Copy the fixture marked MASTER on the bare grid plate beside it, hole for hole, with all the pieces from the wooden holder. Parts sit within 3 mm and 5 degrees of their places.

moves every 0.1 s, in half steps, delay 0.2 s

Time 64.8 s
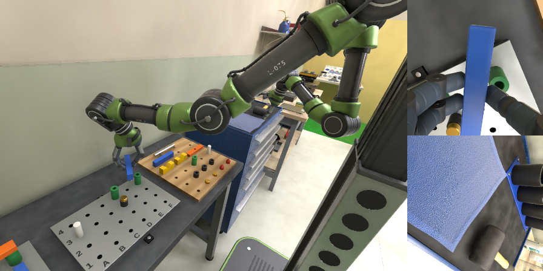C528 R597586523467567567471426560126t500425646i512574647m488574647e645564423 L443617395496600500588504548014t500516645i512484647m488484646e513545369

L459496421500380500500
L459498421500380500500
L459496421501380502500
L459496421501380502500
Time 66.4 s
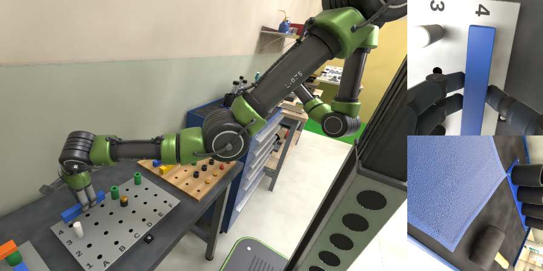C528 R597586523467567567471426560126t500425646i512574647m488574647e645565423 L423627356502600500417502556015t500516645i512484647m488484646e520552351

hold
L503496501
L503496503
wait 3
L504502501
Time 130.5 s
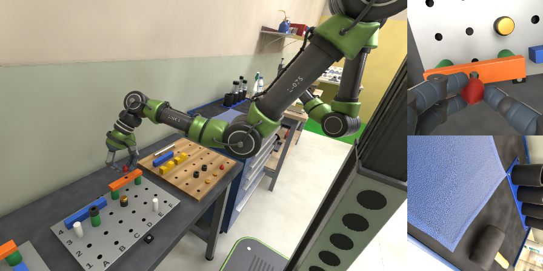C528 R597586523467567567471426560126t500425646i512574647m488574647e645565423 L444614387502600502424503435013t500515645i512485646m488486646e537559367

L502504499
L502512499
L502518499
L504520499
L504520499
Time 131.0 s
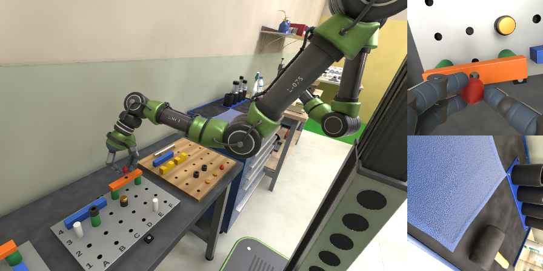C528 R597586523467567567471426560126t500425646i512574647m488574647e645565423 L443615387502600502424502435012t500515645i512485646m488486646e537559367

L502518499
L502518499
L502516499
L502514499
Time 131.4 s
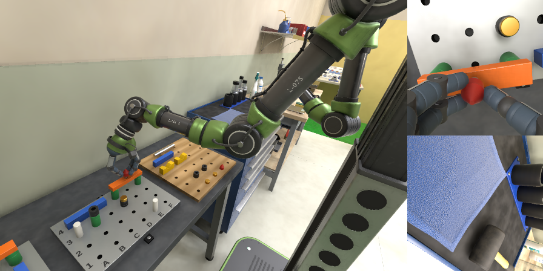C528 R597586523467567567471426560126t500425646i512574647m488574647e645565423 L444619387502600502424503435012t500515645i512485646m488486646e537559367

L502512499
L502508499
hold
hold
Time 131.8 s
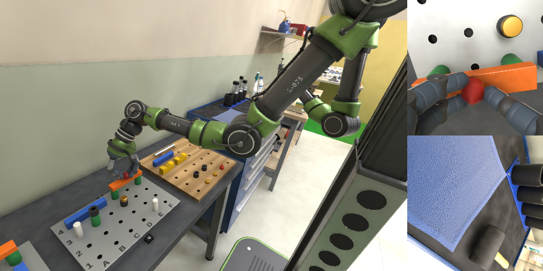C528 R597586523467567567471426560126t500425646i512574647m488574647e645565423 L444621387502600502424503435012t500515645i512485646m488486646e537559367

Lt500495499i500506498m500505498
L502498499t500498499i500502499m500502499
Lt500501500i500499500m500499500
L502494499t500502500i500498500m500498500
L502486499t500503500i500497500m500497500
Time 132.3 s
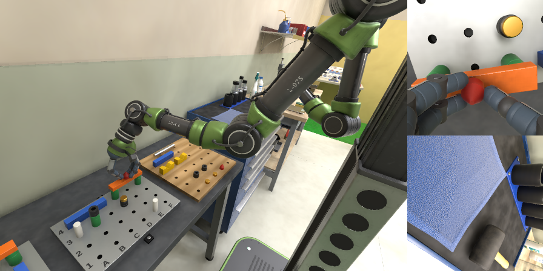C528 R597586523467567567471426560126t500425646i512574647m488574647e645564423 L444621387502600502424502435014t500516645i512485646m488486646e537559367

L504472501t500504500i500496500m500496500
L515452505500504500500t500507500i500493500m500492500
L529438517500510500500
L557442535500520500500
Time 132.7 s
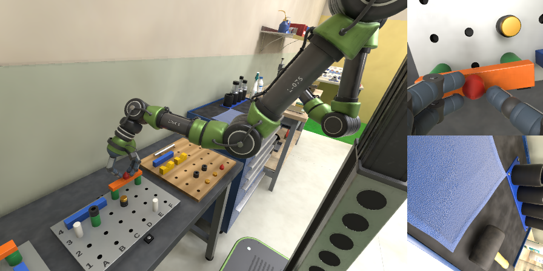C528 R597586523467567567471426560126t500425646i512574647m488574647e645565423 L444619387502600502424502435021t500520645i512481646m488482646e537559367

L585456553500528500500t500502501
L613476568500538500500
L633488580500544500500
L643496585500546500500
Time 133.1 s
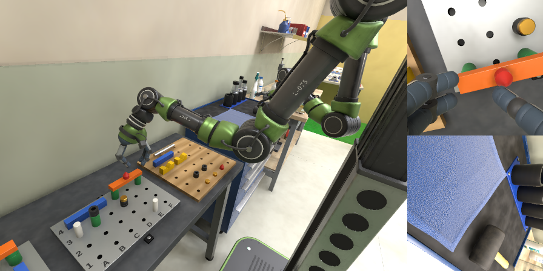C528 R597586523467567567471426560126t500425646i512574647m488574647e645564423 L454610394502600501417502444032t500525645i512476646m488476646e544562367

L644502589500548500500
L644516587500548500500
L644530589500548500500
L644554589502548499500
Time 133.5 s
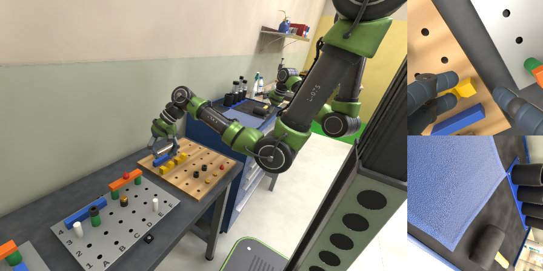C528 R597586523467567567471426560126t500425646i512574647m488574647e645565423 L478609408501600500405501469032t500525646i512476646m488476646e560566363

L644570587502548499500
L633580580502546499500
L619576570502540499500
L589560553502530499500
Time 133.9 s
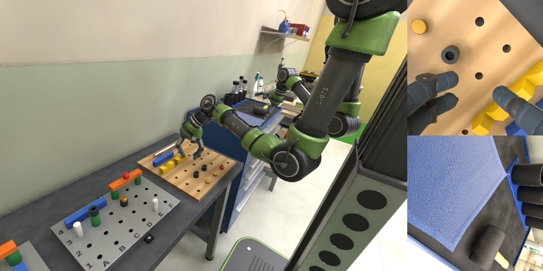C528 R597586523467567567471426560126t500425646i512574647m488574647e645565423 L502618423500600499400500497032t500525646i512476646m488476646e571568356

L561542535502520499500
L532522518
L513510508
L504502501502502499500
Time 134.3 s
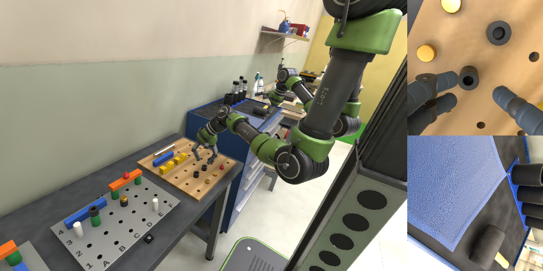C528 R597586524467567567471426560126t500425646i512574647m488574647e645565423 L517628432500600499401500515032t500525646i512476646m488476646e573568353

L502500499
hold
hold
L501510497
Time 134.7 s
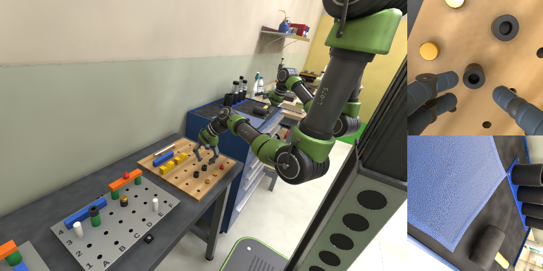C528 R597586523467567567471426560126t500425646i512574647m488574647e645565423 L518629433500600500401500516032t500525646i512476646m488476646e573568353

L501522497
L501534497
L501540497
L502538499
L502530499
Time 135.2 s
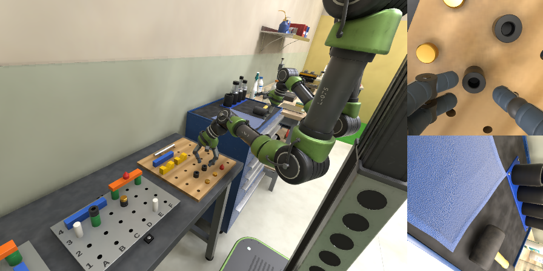C528 R597586523467567567471426560126t500425646i512574647m488574647e645565423 L518632433500600500401500516032t500525646i512476646m488476646e573568353

L502518499
hold
hold
hold
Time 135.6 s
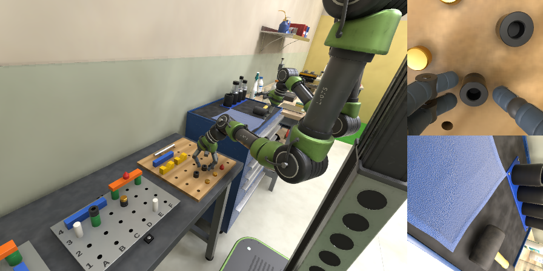C528 R597586523467567567471426560126t500425646i512574647m488574647e645565423 L518638433500600500401500516032t500525646i512476646m488476646e573568354

hold
hold
L499498498
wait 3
Lt500494500i500505500m500505500
hold
Lt500494500i500505500
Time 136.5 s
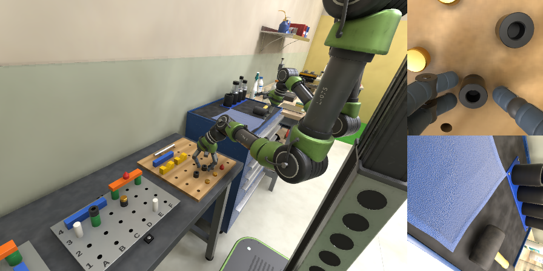C528 R597586523467567567471426560126t500425646i512574647m488574647e645565423 L518638433500600500401500516032t500525646i512476646m488476646e573568354

Lt500494500i500505500m500505500
L501500497t500494500i500505500m500505500
Lt500499500i500501500m500505500
Lt500496498i500502499m500501499
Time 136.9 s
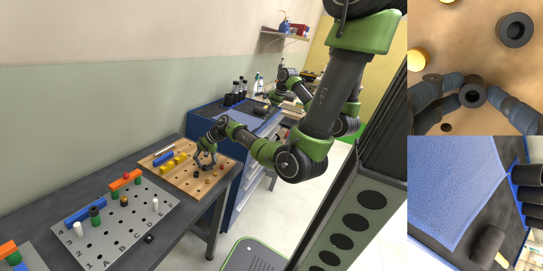C528 R597586523467567567471426560126t500425646i512574647m488574647e645565423 L518638433500600500401500516019t500518646i512482647m488482647e573568354

Lt500492497i500505498m500504498
Lt500489495i500508497m500506497
Lt500492497i500506498m500505498
Li500507498m500505498
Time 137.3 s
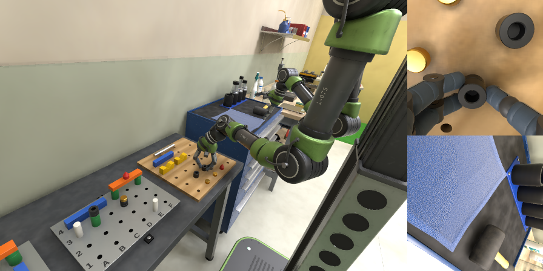C528 R597586523467567567471426560126t500425646i512574647m488574647e645565423 L518638433500600500401500516017t500517646i512482647m488482646e573568354

hold
Lm500506499
Lt500492498
Lt500492497m500506498
hold
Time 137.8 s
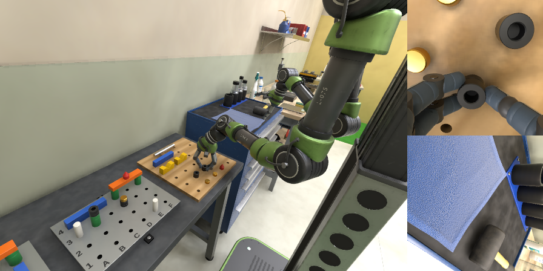C528 R597586523467567567471426560126t500425646i512574647m488574647e645565423 L518638433500600500401500516017t500516645i512482646m488483646e573568354

L501496497t500491497i500508498m500507498
L501488497i500508497
L501474497m500507498
L502450499i500509497
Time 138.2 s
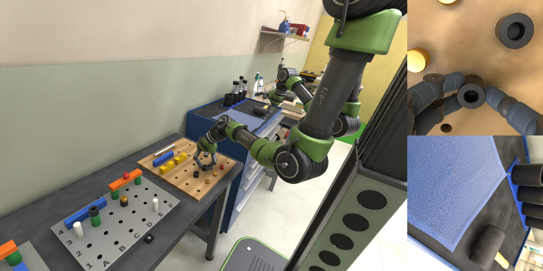C528 R597586523467567567471426560126t500425646i512574647m488574647e645565423 L518638433500600500401500516016t500516645i512482647m488483646e573568353

L499428498500498500500
L494412489500492500500t500490496m500508497
L486408473500482500500
L470420447500464500500
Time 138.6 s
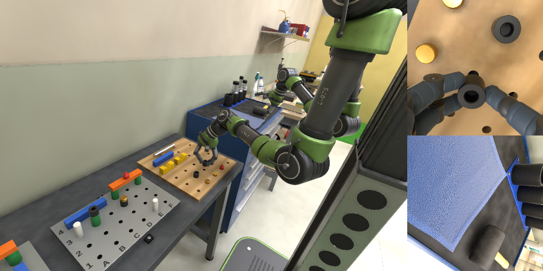C528 R597586523467567567471426560126t500425646i512574647m488574647e645565423 L517629433500600500401500515016t500516645i512482646m488483646e573568353

L453438423499446498500
L438464397499430498500
L426482382499418498500
L421494373499410498500
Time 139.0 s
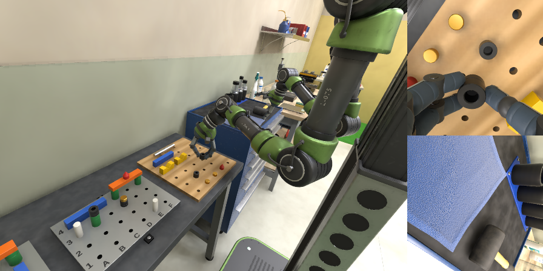C528 R597586524467567567471426560126t500425646i512574647m488574647e645565423 L512616423501600501400501493016t500516645i512482646m488483646e574568351

L420498371499408498500
L419500370500408500500
L419500368498408501500
L419500368498406501500
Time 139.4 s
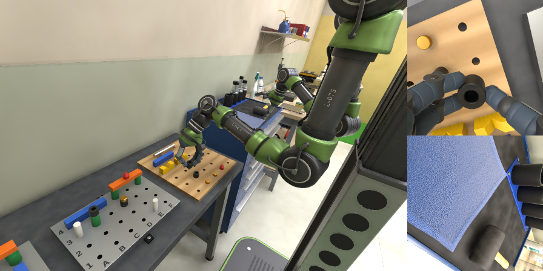C528 R597586523467567567471426560126t500425646i512574647m488574647e645565423 L498615402502600502417503444016t500516645i512482646m488483646e574568352

L419500370497406499500
L419502370499406498500
L419506370500408500500
L425518378498416501500
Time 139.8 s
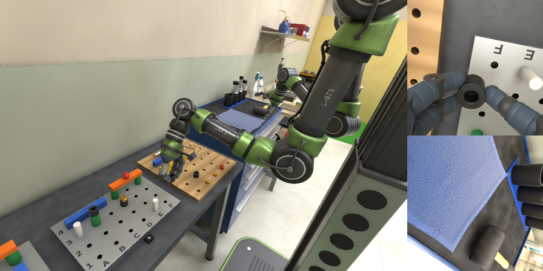C528 R597586523467567567471426560126t500425646i512574647m488574647e645565423 L484615380501600503459503409016t500516645i512482646m488483646e569567356

L436532391498426501500
L452548419498444501500
L467556444498460501500
L485550471
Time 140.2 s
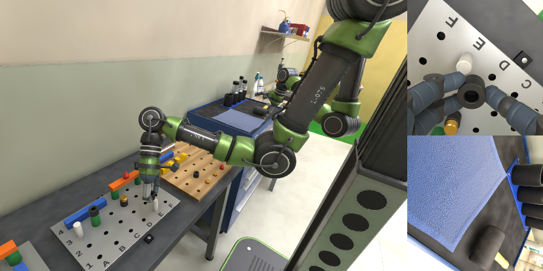C528 R597586523467567567471426560126t500425646i512574647m488574647e645565423 L470620359500600504510504401016t500516645i512482646m488483646e553566357

L495536487
L501518497
hold
L502500499
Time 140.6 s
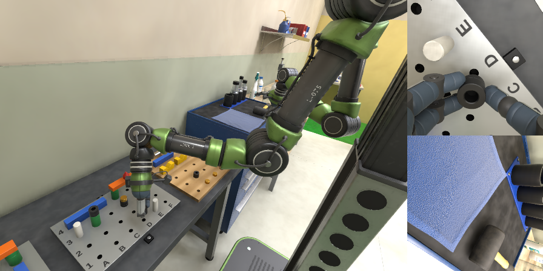C528 R597586523467567567471426560126t500425646i512574647m488574647e645565423 L468627355500600503518503402016t500516645i512482646m488483646e550565357

hold
hold
L502506499
L504512499
L504518499
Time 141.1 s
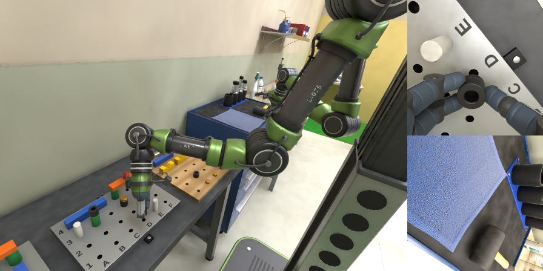C528 R597586523467567567471426560126t500425646i512574647m488574647e645565423 L468628355499600503518503402016t500516645i512482646m488483646e550565357

L502520499
L502520499
L502518499
L502516499
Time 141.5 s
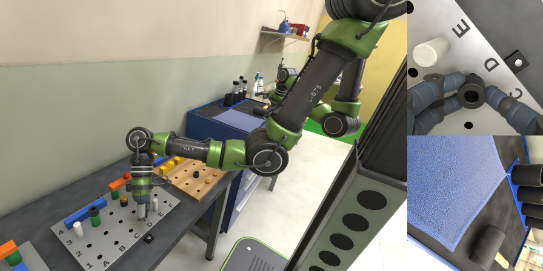C528 R597586523467567567471426560126t500425646i512574647m488574647e645565423 L468631355500600503518503402016t500516645i512482646m488483646e550565357

L502514499
L502514499
L502512499
L502508499t500491497i500510496
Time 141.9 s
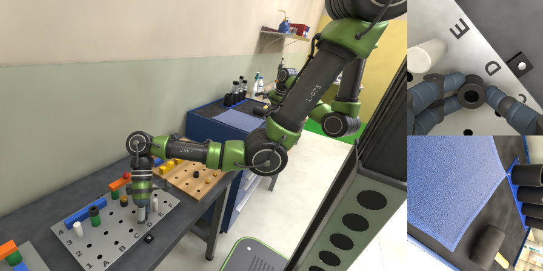C528 R597586523467567567471426560126t500425646i512574647m488574647e645565423 L468635355500600503518503402016t500516645i512482646m488483646e549565357

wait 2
Lt500493498i500507498m500506498
L502498499t500498499i500502499m500502499
Lt500501500i500499500m500499500
L502494499t500502500i500498500m500498500
L502486499t500503500i500497500m500497500
L502472499t500504500i500496500m500496500
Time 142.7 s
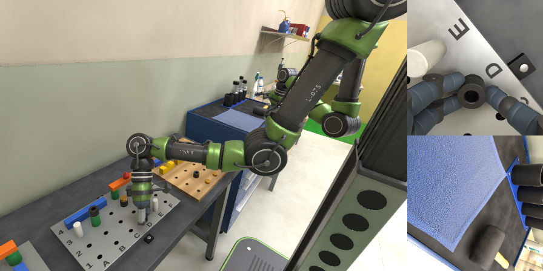C528 R597586523467567567471426560126t500425646i512574647m488574647e645565423 L468636355499600503518503402018t500517645i512481646m488482646e549565357

L502450499t500506500i500495500m500495500
L503432501i500497500m500497500
L504430511500510500500m500498500
L505442526499524498500
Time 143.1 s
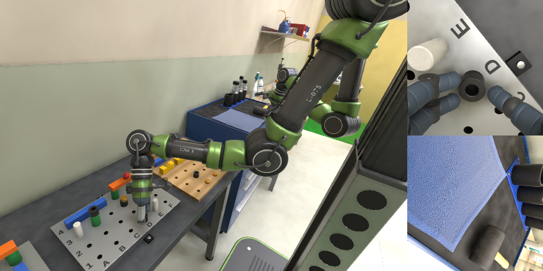C528 R597586523467567567471426560126t500425646i512574647m488574647e645565423 L468632355499600503518503402027t500522645i512477646m488478646e550565357

L509464556499552498500t500501500
L511482585499576496500
L517492613499602496500
L517496630498618494500
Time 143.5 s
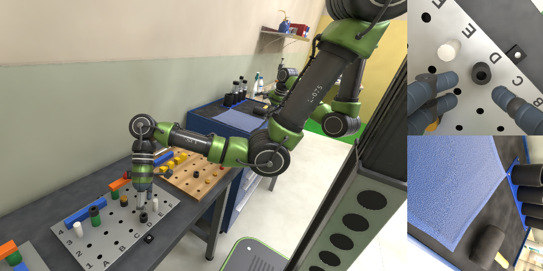C528 R597586523467567567471426560126t500425646i512574647m488574647e645565423 L469621359500600503506503400031t500525645i512476646m488476646e552565358

L520498639496628495500
L520498644497630497500
L521498643496632499500
L521500643496632499500
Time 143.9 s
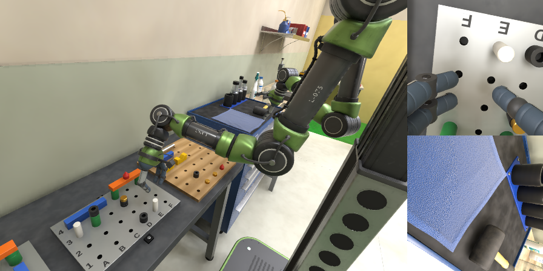C528 R597586523467567567471426560126t500425646i512574647m488574647e645565423 L471621380505600499444502417032t500525645i512476646m488476646e558566360

L521504643496632501500
L521512643496630501500
L520524633499620503500
L516536617499606503500
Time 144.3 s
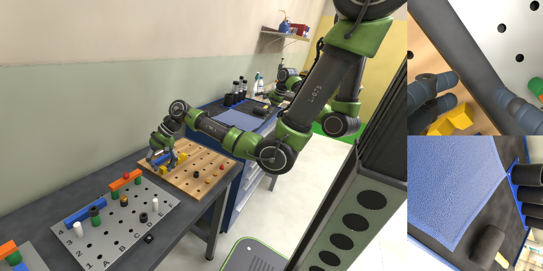C528 R597586523467567567471426560126t500425646i512574647m488574647e645565423 L475621405503600492402501481032t500525645i512476646m488476646e561566362

L512536587501580502500
L508528559503554501500
L504516530503530501500
hold
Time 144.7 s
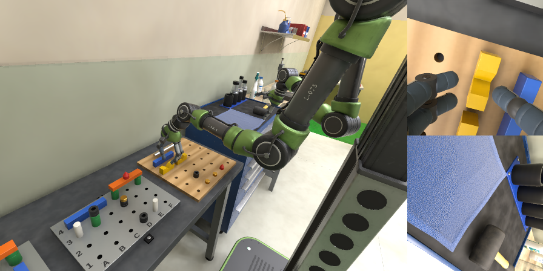C528 R597586524467567567471426560126t500425646i512574647m488574647e645565423 L478626427495599490412501548032t500525645i512476646m488476646e559566366

hold
hold
hold
L504510499
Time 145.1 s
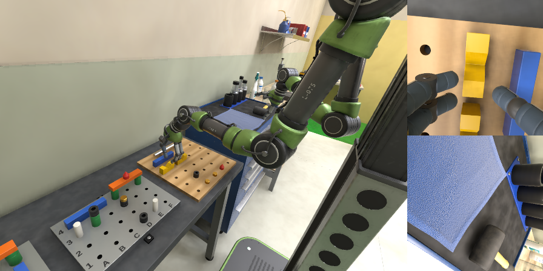C528 R597586523467567567471426560126t500425646i512574647m488574647e645565423 L478628429494599491417500556032t500525645i512476646m488476646e559566366

L504522499
L504534499
L504538499
L502536499
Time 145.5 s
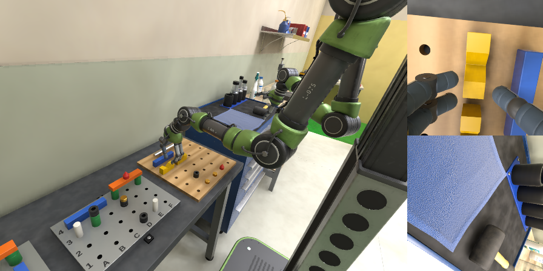C528 R597586523467567567471426560126t500425646i512574647m488574647e645565423 L478630429494599491417500556032t500525645i512476646m488476646e559566366

L502530499
L501518497
hold
hold
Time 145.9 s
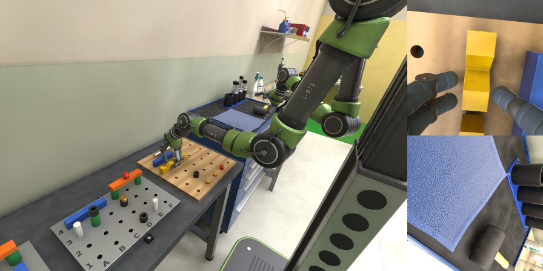C528 R597586523467567567471426560126t500425646i512574647m488574647e645565423 L478636429494599491417500556032t500525645i512476646m488476646e559566367

hold
Lt500496500i500504500m500504500
Lt500495500i500505500m500505500
Lt500495500
Lt500495500i500505500m500505500
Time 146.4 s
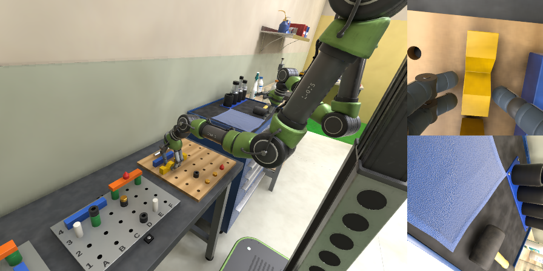C528 R597586523467567567471426560126t500425646i512574647m488574647e645565423 L478637429494599491417500556031t500524645i512477646m488477646e559566367

Lt500501500i500505500m500505500
Lt500501500i500505500m500505500
Lt500495498i500502499m500502499
Lt500488496i500505498m500505498
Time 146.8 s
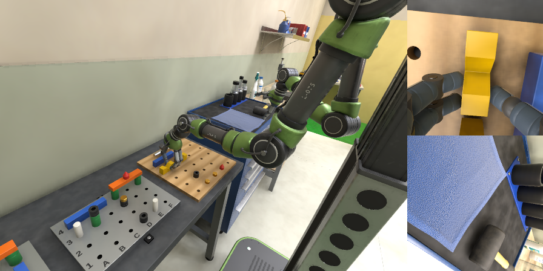C528 R597586523467567567471426560126t500425646i512574647m488574647e645565423 L478637429494599491417500556022t500520646i512482647m488482647e559566367

Lt500483494i500508497m500508497
Lt500484494i500510496m500510496
Li500511496m500511496
hold
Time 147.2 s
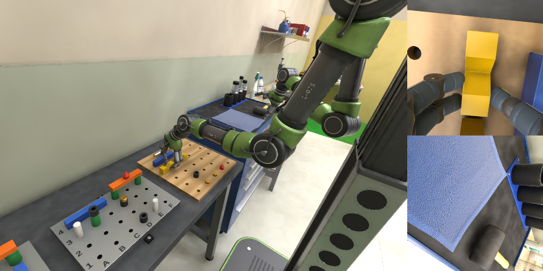C528 R597586523467567567471426560126t500425646i512574647m488574647e645565423 L478637429494599491417500556019t500519645i512483646m488482647e559566367

L502498499
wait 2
L502488499
L502474499
L502448499
L501428497503498501500
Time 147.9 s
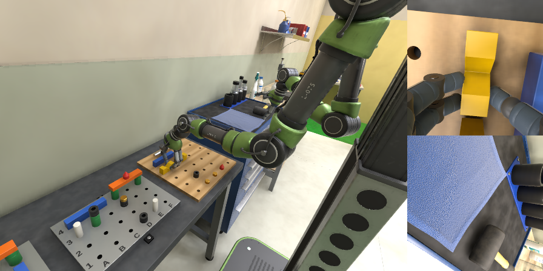C528 R597586523467567567471426560126t500425646i512574647m488574647e645565423 L478637429494599491417500556019t500518645i512483646m488483646e559566366

L497420486502492499500
L491432469500484500500
L481454441499466498500i500508497m500513495
L470476411499448498500t500491497i500503499m500517494
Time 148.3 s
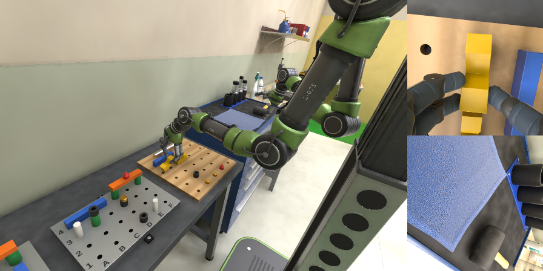C528 R597586523467567567471426560126t500425646i512574647m488574647e645565423 L478627429494600492416500555016t500517644i512485646m488482646e560566365

L460490383499432498500
L455496363497420499500
L451498352497414499500
L450498348497412499500
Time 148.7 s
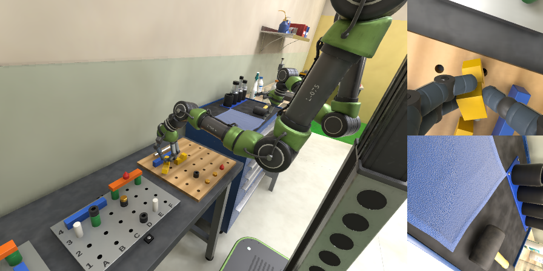C528 R597586524467567567471426560126t500425646i512574647m488574647e645565423 L474622416498600491405501531010t500514644i512493643m488480647e560566363

L450498348500412500500
L450498348500412500500
L450500348498412501500
L451502350497412499500
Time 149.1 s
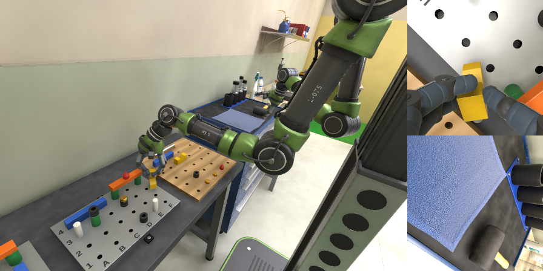C528 R597586523467567567471426560126t500425646i512574647m488574647e645565423 L465622391504600491402502480010t500515644i512493643m488481647e558566361

L454512359497418499500
L459522374499428498500
L470526404498446501500t500490497i500501500m500518493
L481524435498464501500m500518494
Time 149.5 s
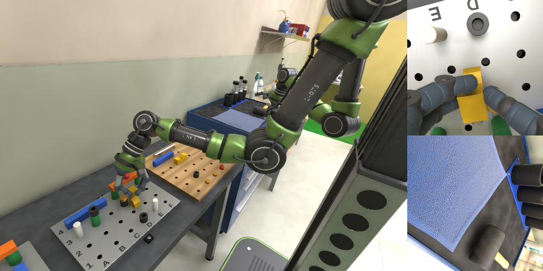C528 R597586523467567567471426560126t500425646i512574647m488574647e645564423 L456623366508600495424503435011t500515644i512494643m488481647e549564359

L492520465497480499500
hold
L501512491496498499500
hold
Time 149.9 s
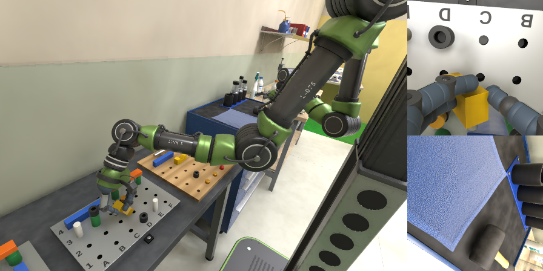C528 R597586524467567567471426560126t500425646i512574647m488574647e645564423 L452625353510600498444504417015t500517646i512494643m488476646e542562358

L503512497
hold
L503512497497500499500t500490496i500499501m500519496
L503512497501498497500t500491497i500498501m500518496
